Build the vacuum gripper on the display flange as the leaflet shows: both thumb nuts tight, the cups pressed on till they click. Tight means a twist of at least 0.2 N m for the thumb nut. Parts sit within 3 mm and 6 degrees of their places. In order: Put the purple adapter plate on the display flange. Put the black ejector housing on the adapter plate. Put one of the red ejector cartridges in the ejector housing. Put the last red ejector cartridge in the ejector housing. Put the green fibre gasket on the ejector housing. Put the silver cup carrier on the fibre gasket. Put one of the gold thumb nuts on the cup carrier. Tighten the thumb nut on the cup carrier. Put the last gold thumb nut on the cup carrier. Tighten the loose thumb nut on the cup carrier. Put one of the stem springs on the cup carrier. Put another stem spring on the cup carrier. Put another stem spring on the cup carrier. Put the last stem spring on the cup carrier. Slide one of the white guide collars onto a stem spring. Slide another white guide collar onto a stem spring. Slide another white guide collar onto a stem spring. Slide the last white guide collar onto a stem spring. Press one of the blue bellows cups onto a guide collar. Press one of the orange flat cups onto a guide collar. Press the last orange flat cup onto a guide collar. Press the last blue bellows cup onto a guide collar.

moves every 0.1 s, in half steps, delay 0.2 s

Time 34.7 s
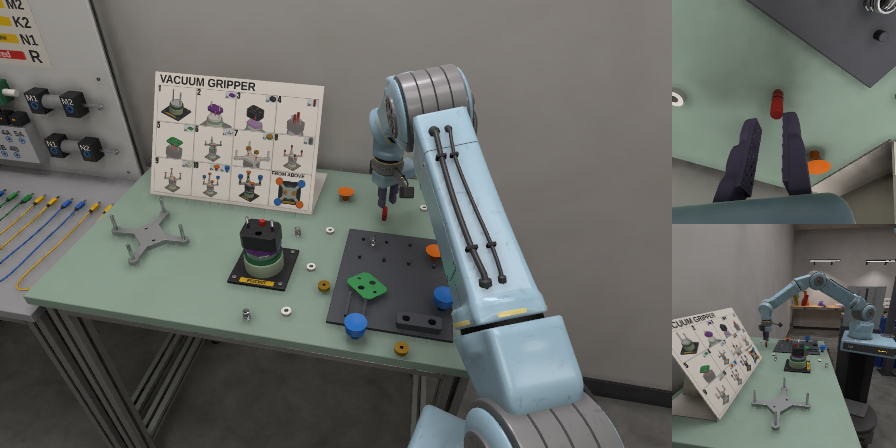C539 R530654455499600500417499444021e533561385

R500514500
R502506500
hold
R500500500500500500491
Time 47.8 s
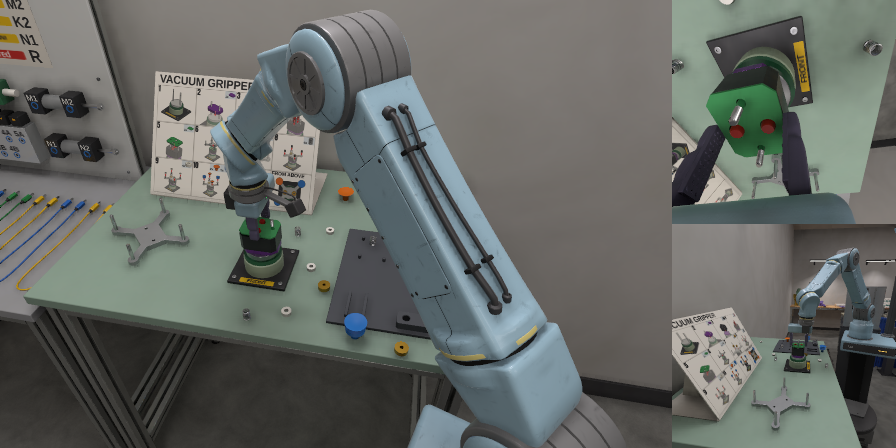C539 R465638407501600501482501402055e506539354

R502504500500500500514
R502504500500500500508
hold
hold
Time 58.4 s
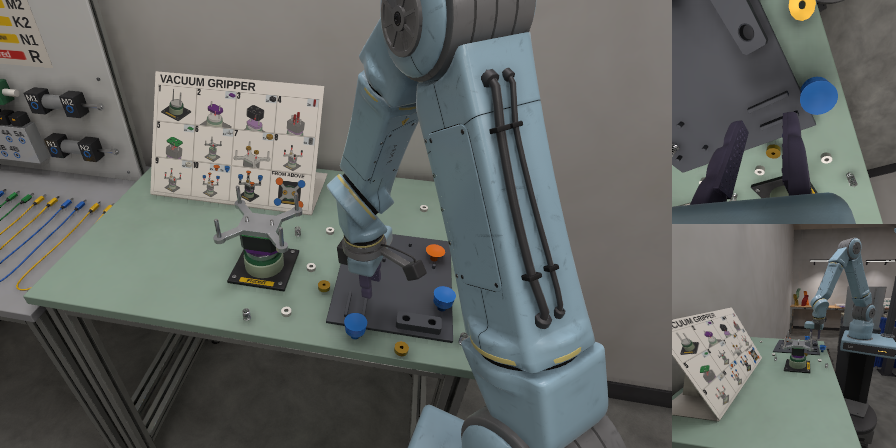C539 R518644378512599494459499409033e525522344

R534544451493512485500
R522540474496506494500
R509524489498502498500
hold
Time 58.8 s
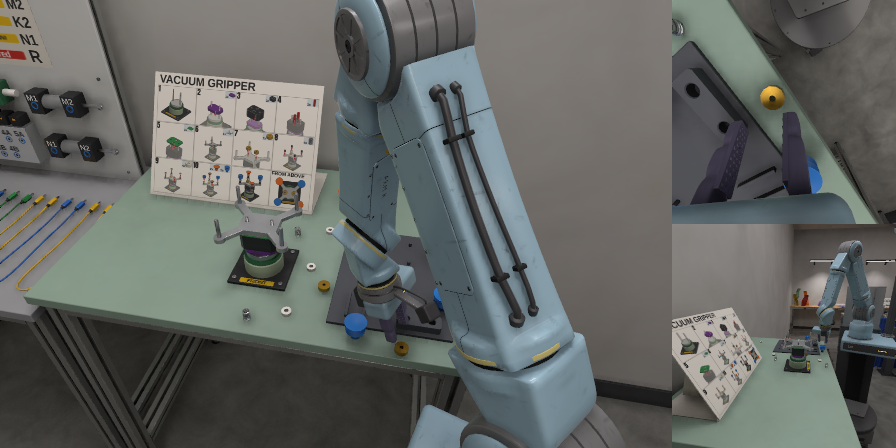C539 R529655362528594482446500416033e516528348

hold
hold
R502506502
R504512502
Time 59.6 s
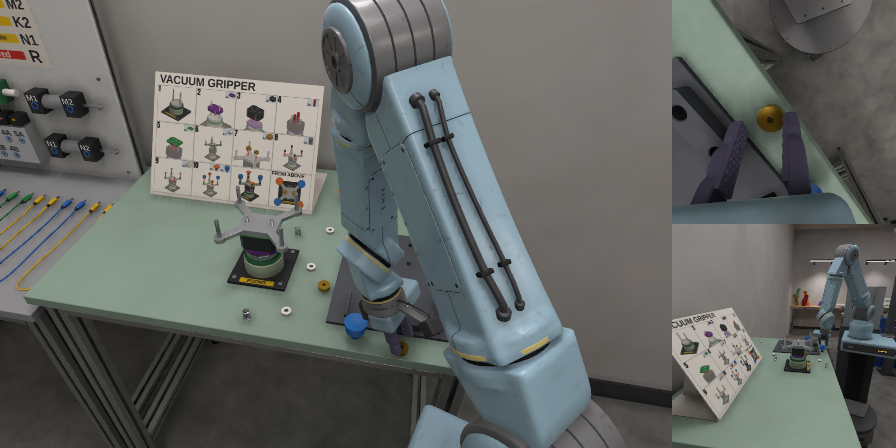C539 R531660360529594481445500416033e514532352

hold
hold
R500500500500500500487
hold
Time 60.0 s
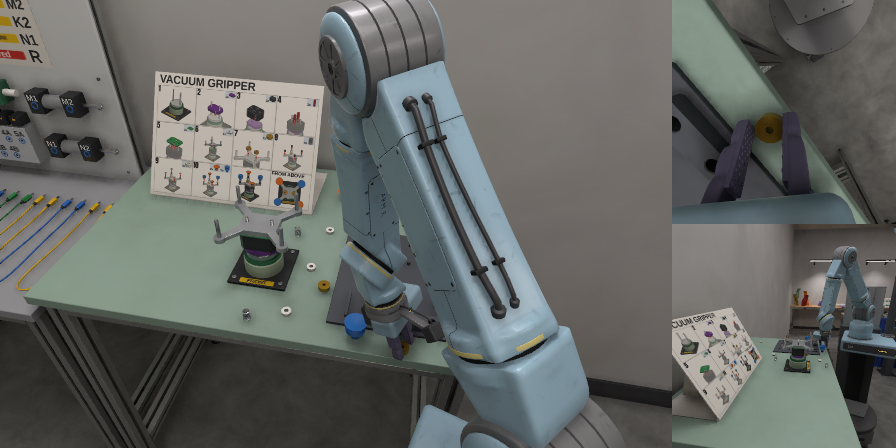C539 R532662360529594481445500416027e513534354

hold
hold
R498498500
R494486502
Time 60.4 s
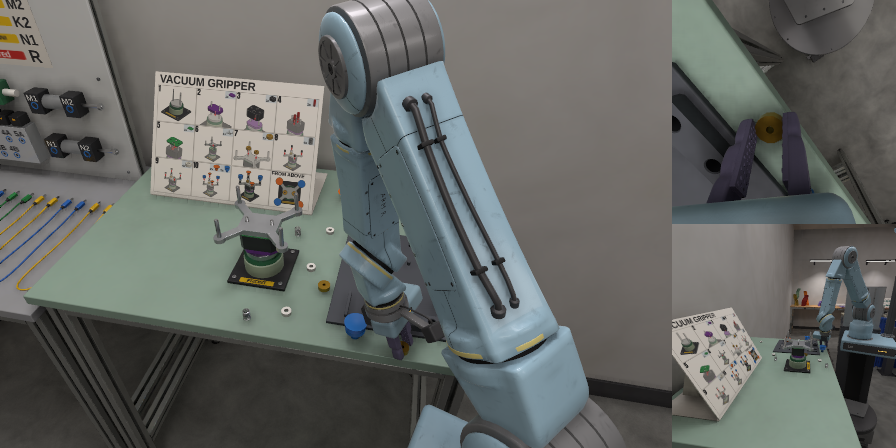C539 R532662360529594481445500416024e513534354

R491470507
R483454513500498500500
R477450518
R477458516
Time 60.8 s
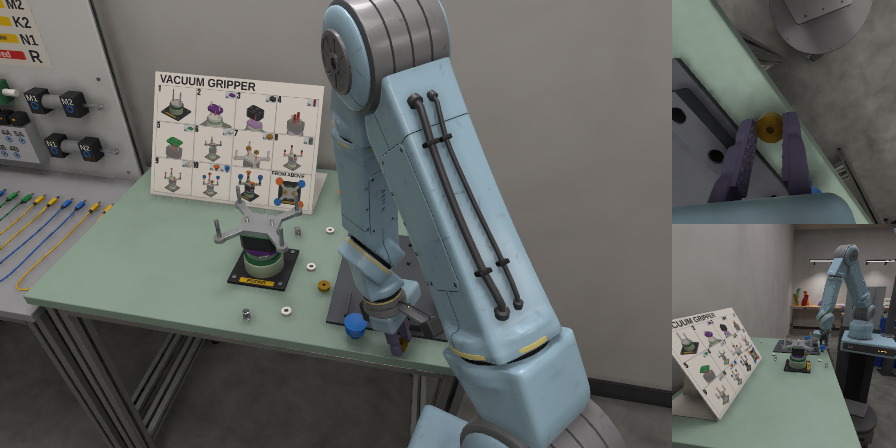C539 R531660361529594481445500416023e514531352

R481470514500498500500
R489484509
hold
hold
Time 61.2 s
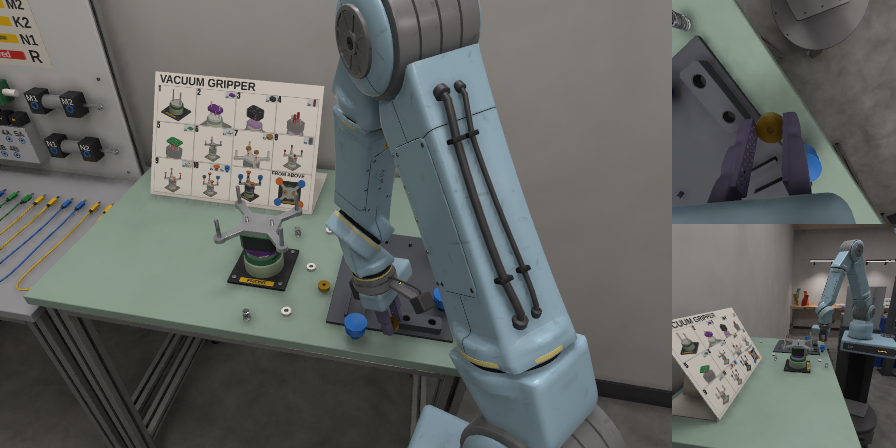C539 R526650364529594481446500416023e517526345

hold
R487490511500498500500
R470476527500496500500
R451464542500494500500
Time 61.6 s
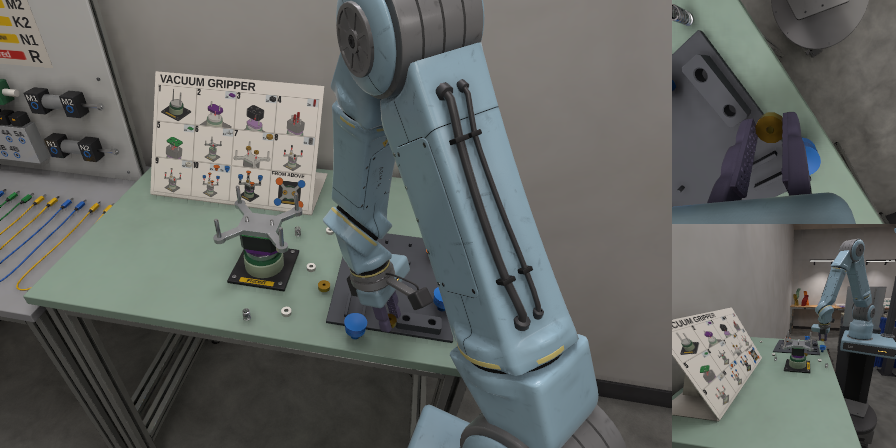C539 R526649365529594481447500415023e517525344

R440458551500492500500
R434454556500492500500
R432450558500490500500
R433450560500490500500
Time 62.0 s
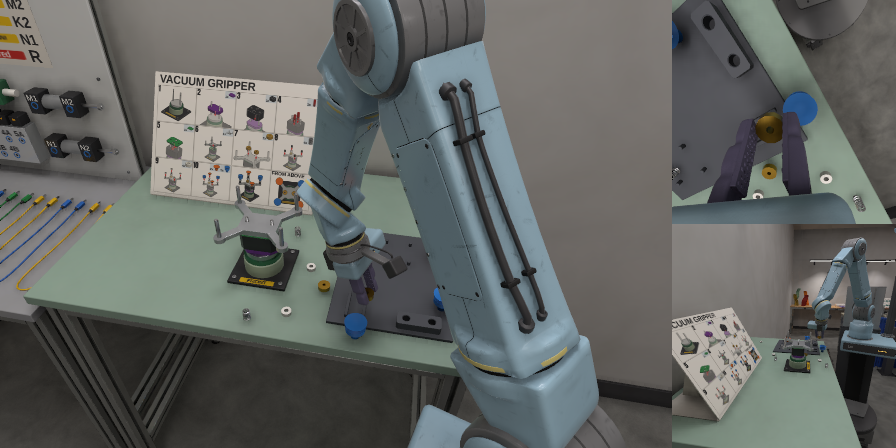C539 R516643373530594483450500413023e517524342

R430452558500492500500
R432452558500492500500
R432452558500490502500
R433450560500490502500
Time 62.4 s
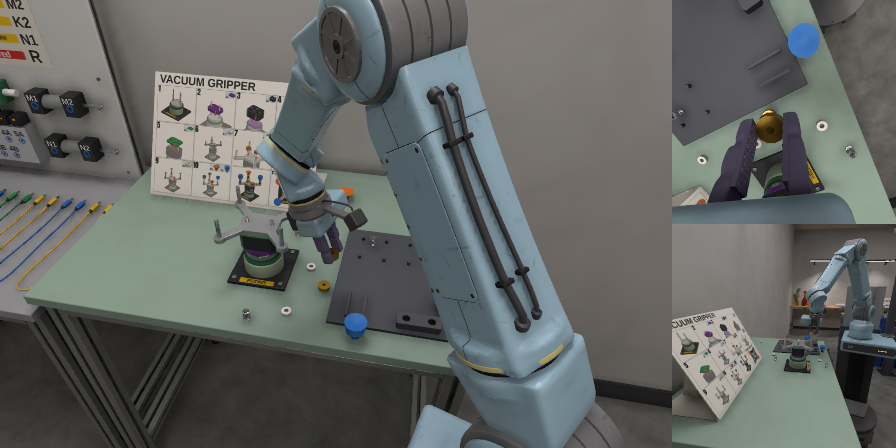C539 R501632386531594485456500410023e514526342

R435452559500490500500
R431460560500490500500
R429474560500492500500
R442512549500492500500
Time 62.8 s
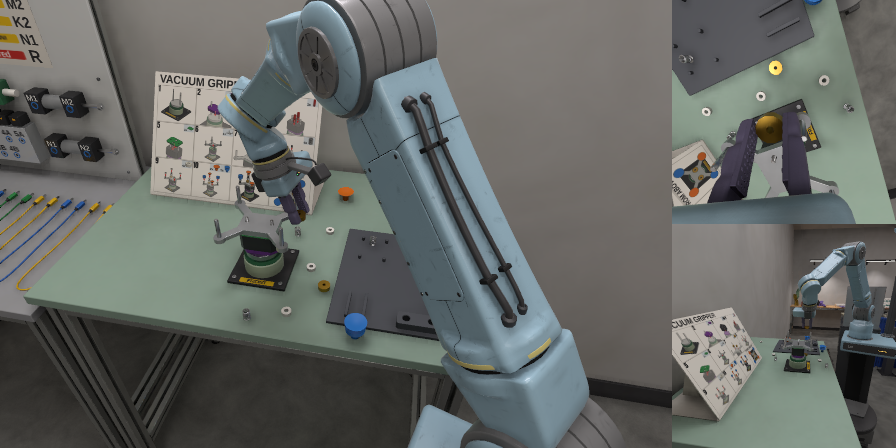C539 R484620400531594487464500407023e509531346

R457548536
R478556520500498500500
R493546507
R500526500
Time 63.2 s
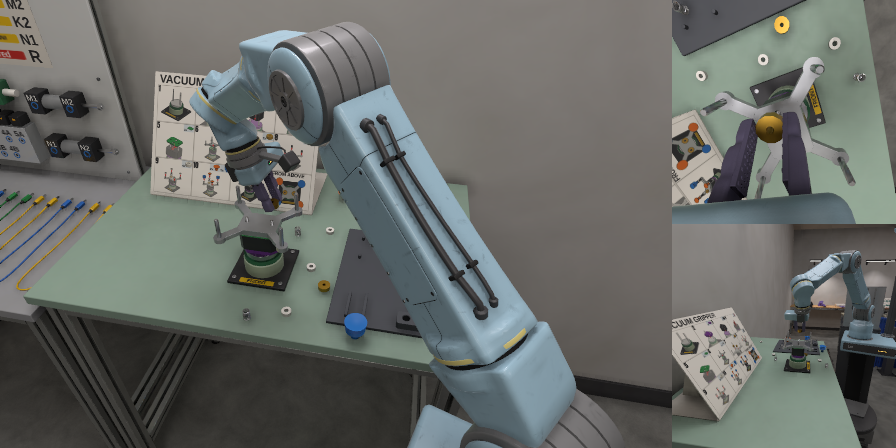C539 R473624409532594488468499405023e501542354

hold
hold
hold
R500504500498498502500
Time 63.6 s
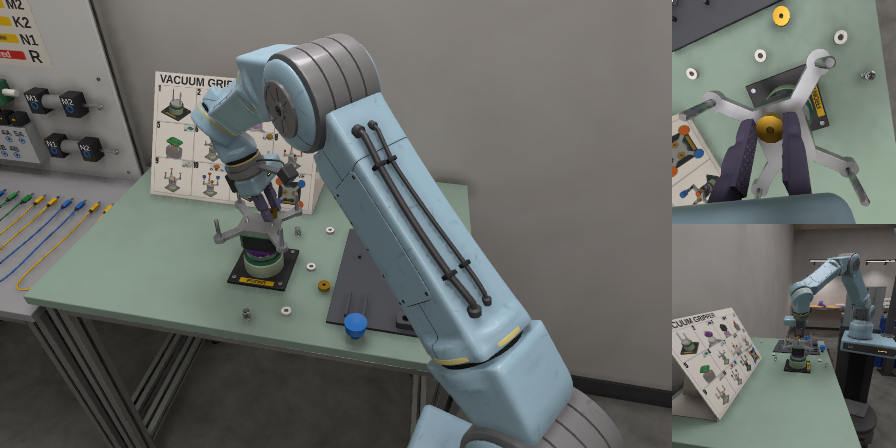C539 R473629410532594489468499405023e499545356

R500508500
R500510500
R498508500
R500508500
R500510500
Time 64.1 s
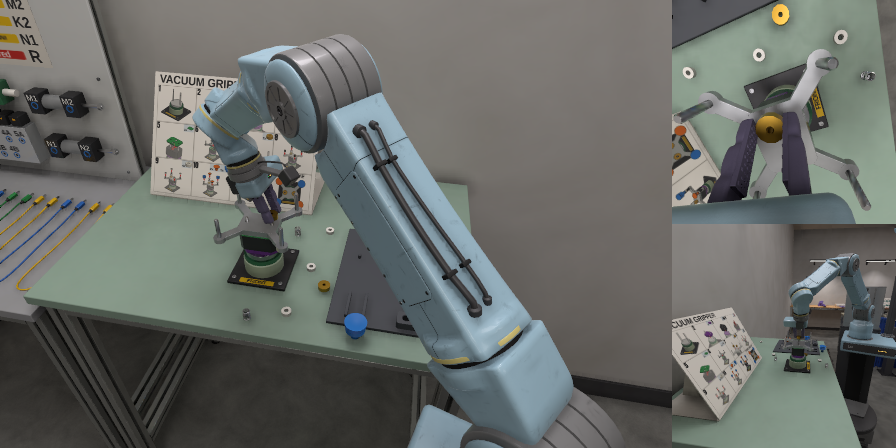C539 R472630410531594488469498405023e499545356

R500508500
R500504500500502500500
R498502500500518500500
R496502500500540500500
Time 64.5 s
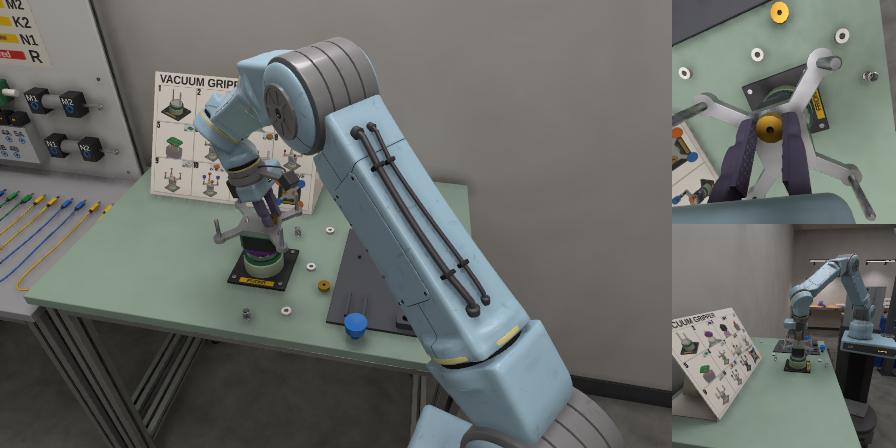C539 R472632410531594488469498405023e499546357

R494502500500564502500
R492502503500584502500
R490504505500592500500
R493504507498592500500
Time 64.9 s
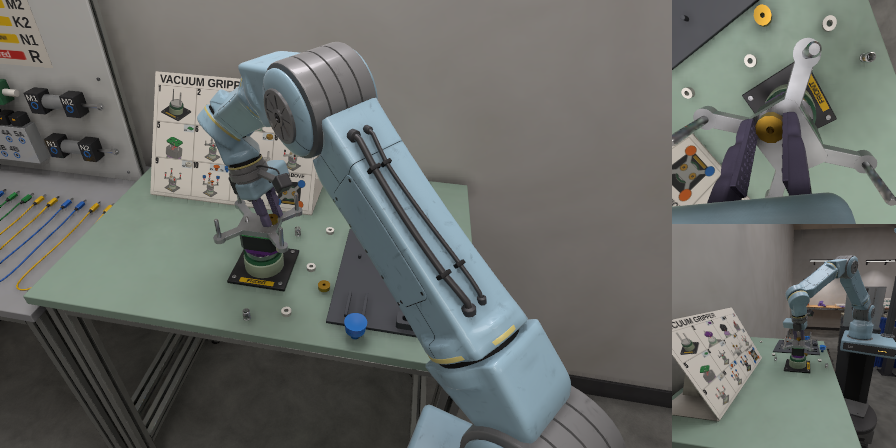C539 R472632410526594480444498417023e499548359

R495504506498574500500
R496502504500554500500
R498502502500528500500
R500502500500510500500
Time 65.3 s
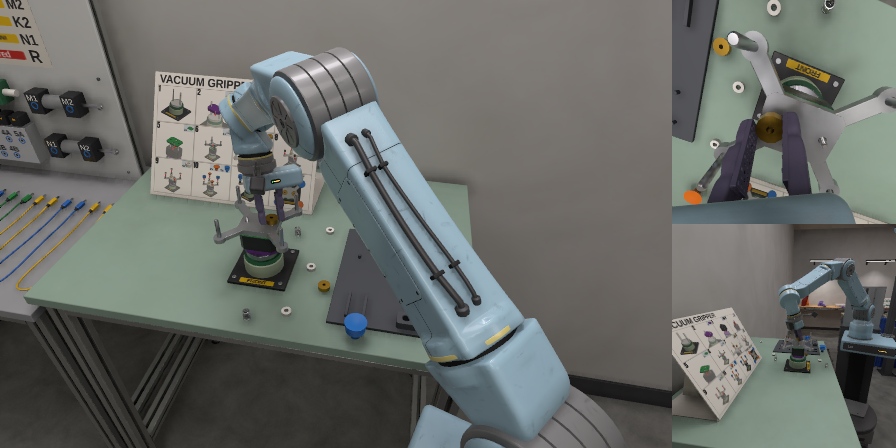C539 R470632411511594468408498462023e500550361

R500502500
hold
R500504500504500502515e493496493
R496504502522500504507e481476461
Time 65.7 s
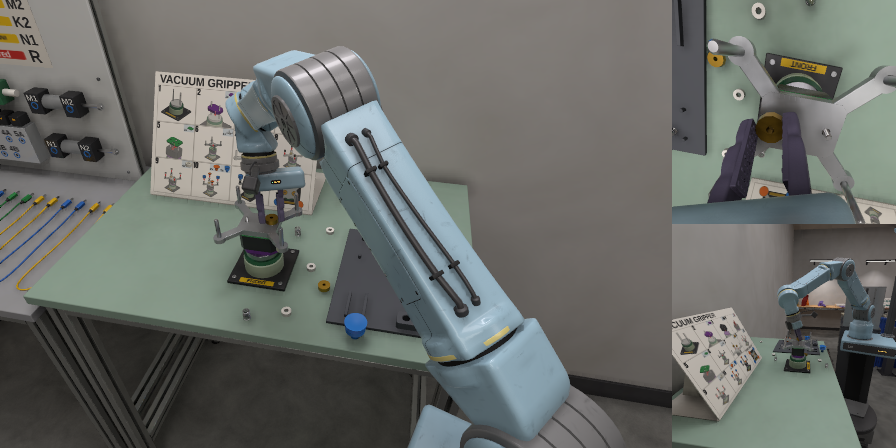C539 R470632411506594467402498479023e500550361

R496502502543500507500e470456428
R494498502551500510500e467452414
R496498502541488509500
R500498500518466505500e500478472
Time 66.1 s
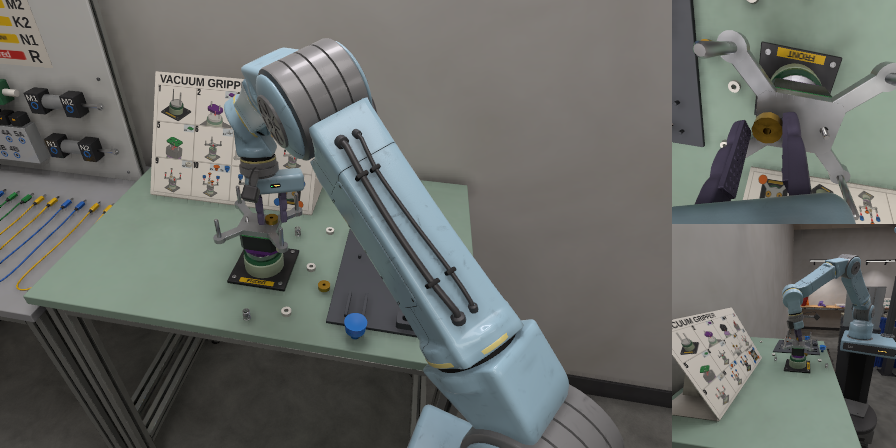C539 R469633411503598482402499479031e497545354

R506500496504438502500
R505502490502414500500
R509500489502400500500
R511498491500396500500
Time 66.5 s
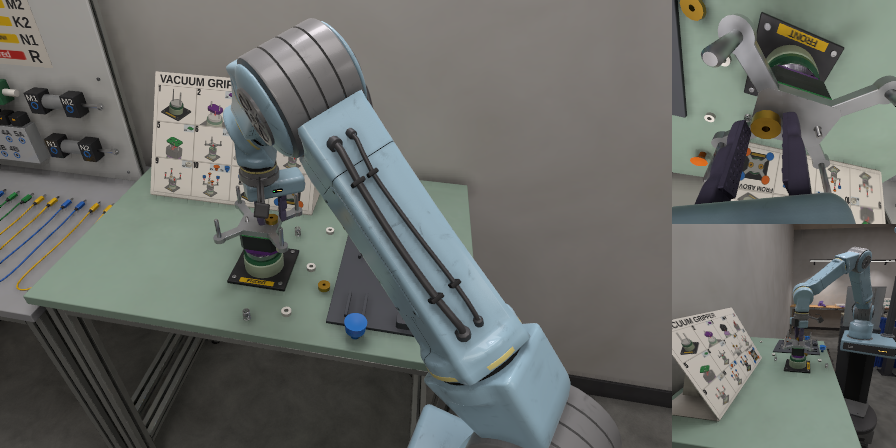C539 R469633411499600500411499455031e496540346

R513500493500396498500
R514500495502396500500
R512500499500398500500
R514500503500398500500
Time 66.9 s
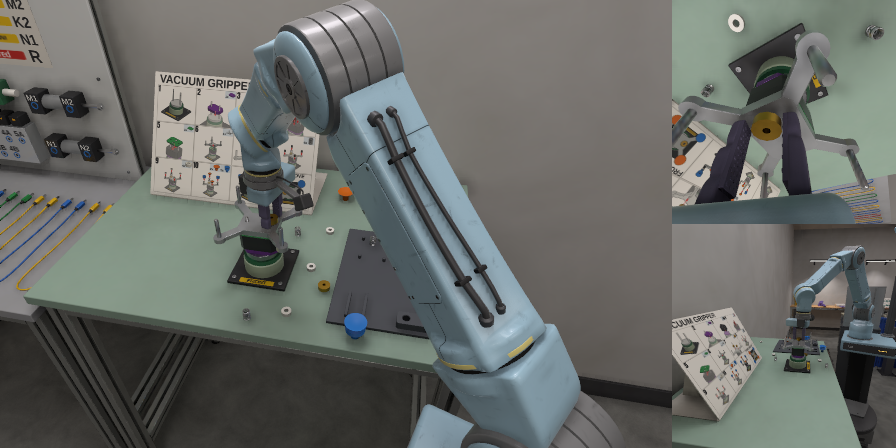C539 R471633409499600499459499409031e504536350

R512502505500396500500
R512500505500396500500
R511500507500410500500
R507500507500432500481
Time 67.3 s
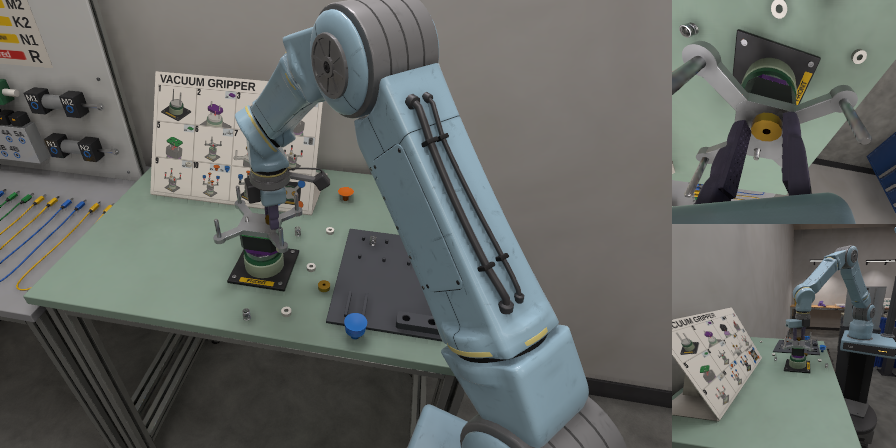C539 R474633409499600499534500406031e512534355

R500500506500458500500
R496502504
hold
hold
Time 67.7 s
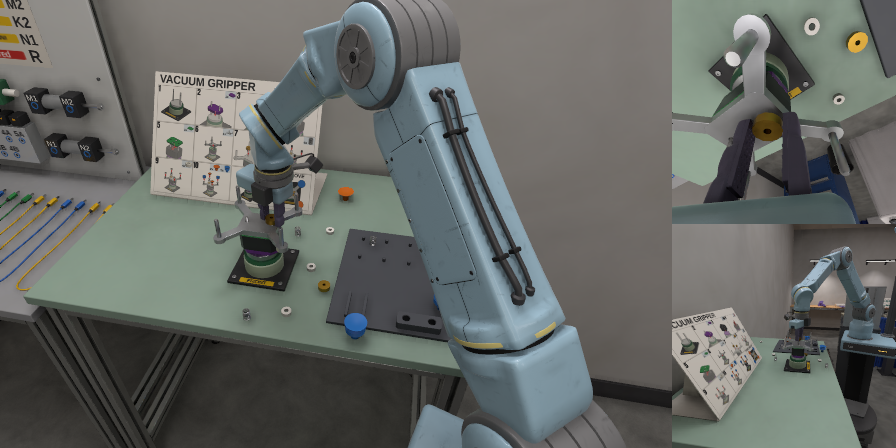C539 R475633411499600499583500445024e517535358

R498502498500524500500
R498500496500550500500
R494500495500574500500e470498478
R492500495500594500500
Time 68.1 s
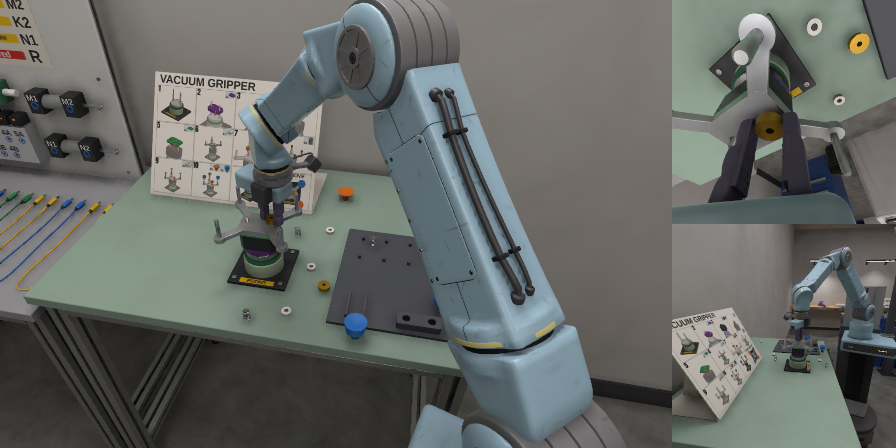C539 R475633411499600499583500444023e517535358

R490500495500606500500
R490500497498606500500
R488500501498608500500
R488500503500606500500
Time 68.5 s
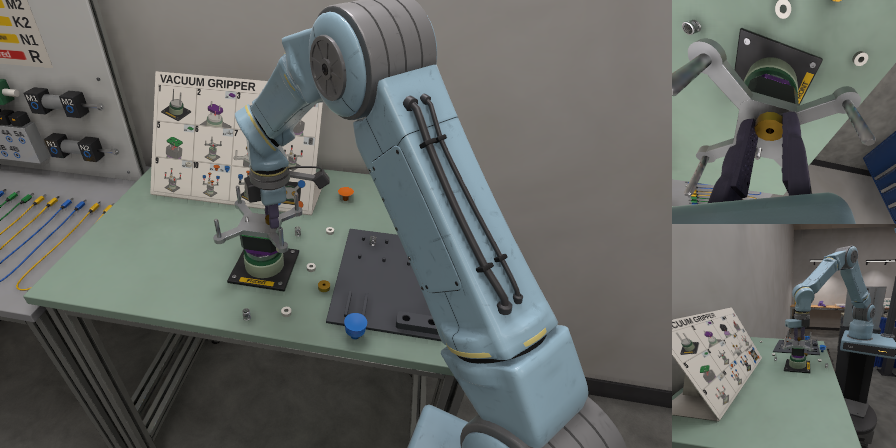C539 R474633410499600499537500407023e510535354

R488500505500604500500
R491500507500606500500
R491500509500604500500
R493500509500604500500e458520481
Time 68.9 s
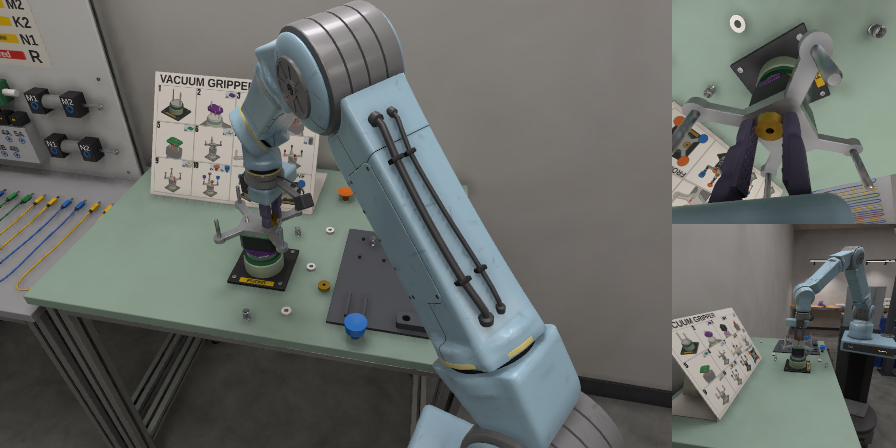C539 R471633410499600499449499414023e503537349

R495500510500608500500e456522481
R497500510500608500500e461524485
R499500510500606502500e463524487
R501500510500606502500
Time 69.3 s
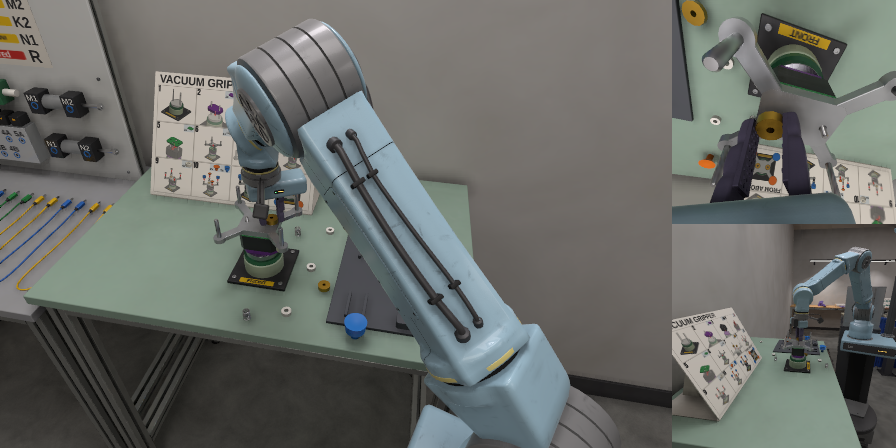C539 R470633412499600500406499467022e494541345

R503500510498606502500
R505498510498604502500
R507498507500604500500
R508498505500606500500
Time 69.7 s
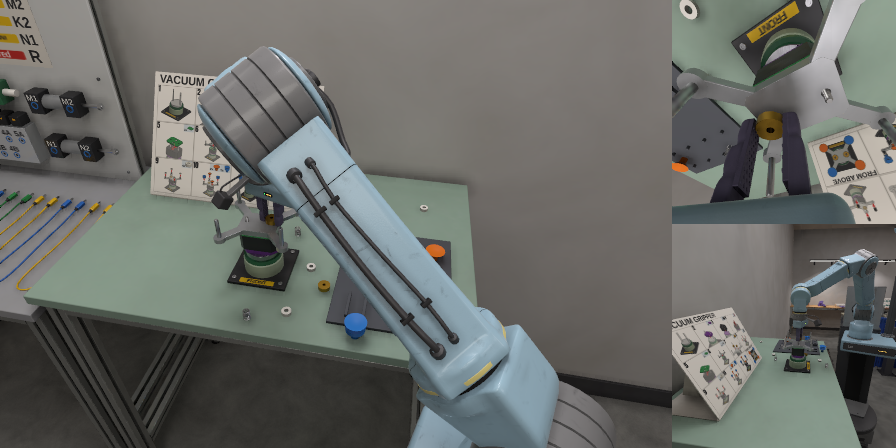C539 R470633414500600500416500554022e486546342

R508498503500606502500
R508498501500604500500e465536487
R510498499500608500500e463540485
R510498497500608502500
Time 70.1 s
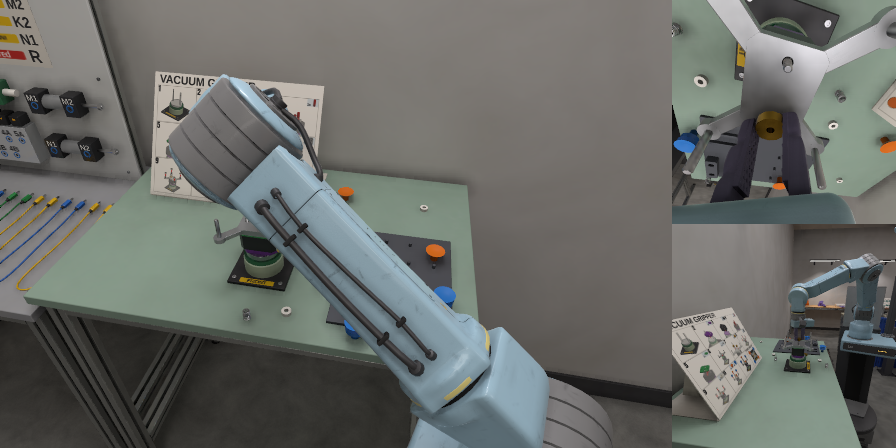C539 R472633416500600500479500598022e479552340

R510498495500606502500
R507498493500600500500
R505498494500584500500
R504498494500560500500
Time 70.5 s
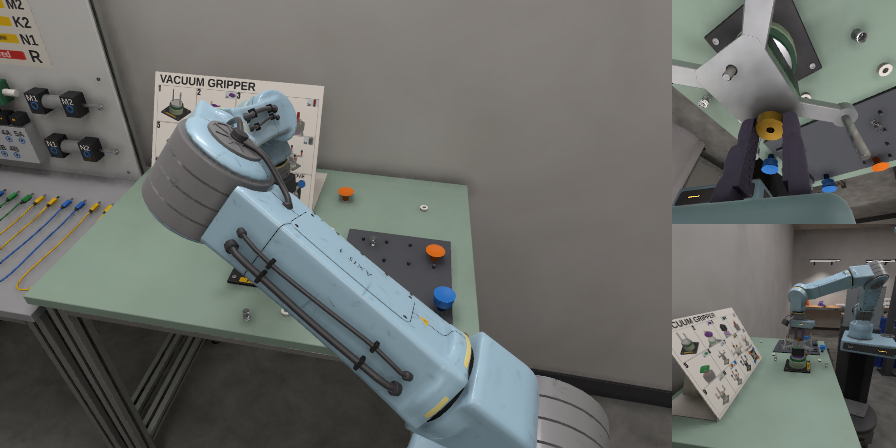C539 R474633415500600499548501588022e472560337

R502498496500532500500
R500498498500510500500
hold
hold
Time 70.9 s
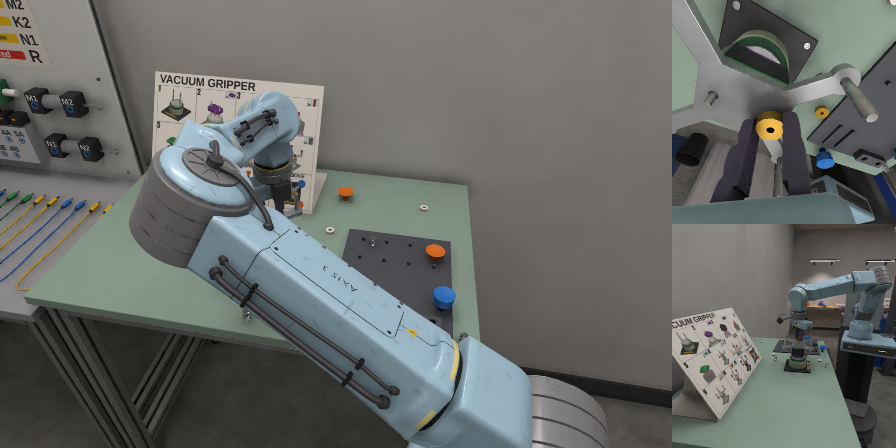C539 R475633414500600499588500548022e468566335

R502498500500498500515
R504498502502494500509
R504498504502476500500
R500500506500452500500
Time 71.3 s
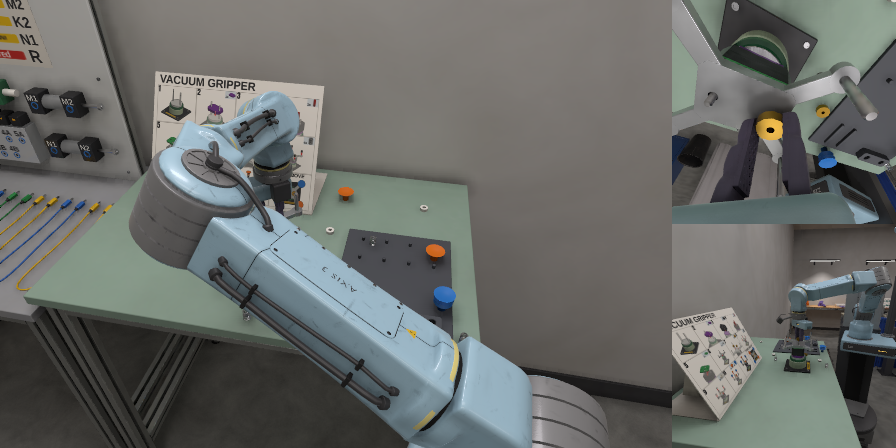C539 R475633414500600499588500547022e468566335

R495502508500422500500
R491500509500398500500e527466514
R487500507500388500500
R486500505500388498500
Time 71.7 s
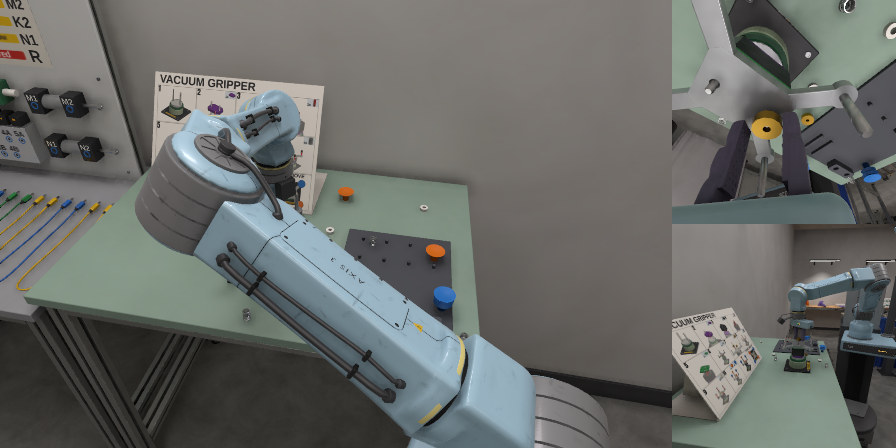C539 R475633416500600500567500574031e471561337

R486498501502386500500
R486500499500390500500
R488500495500390500500
R487500493500390500500
